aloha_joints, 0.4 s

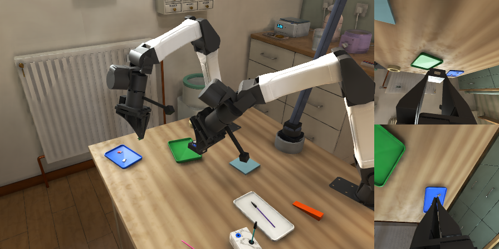R joints -4 16 92 55 86 59, 457 -276 106, 30 5 -95, 84 47 29, 3. L joints 53 23 91 28 73 -29, 336 -108 88, 13 -65 -75, 99 8 10, 34. Camera 856 426 617, -56 -66 -51, -76 65 0
[0.918, 0.401, 1.589, 0.484, 1.277, -0.510, 0.46, -0.062, 0.275, 1.600, 0.961, 1.504, 1.027, 0.04]

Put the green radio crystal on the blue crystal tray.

[0.991, 0.768, 1.007, 0.810, 1.165, -0.592, 0.32, -0.099, 0.333, 1.662, 0.777, 1.670, 0.971, 0.00]
